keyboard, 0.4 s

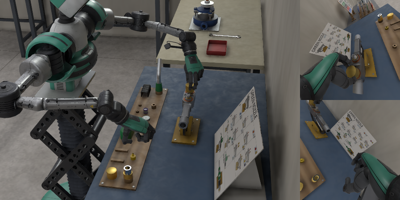R -68 925 1200, 0 100 -1, 97 0 23, 27, tips 16 17 107, 16 76 107, 6 44 74, -10 40 66, -21 39 60. L 156 983 1703, -2 100 -2, -25 2 97, 33, tips 15 -23 124, 24 -71 125, 6 -70 125, -10 -44 56, -22 -42 51. Base. Camera 1969, -2 53 85, 100 3 0

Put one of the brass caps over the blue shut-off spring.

L> d1 f2 e48 x15
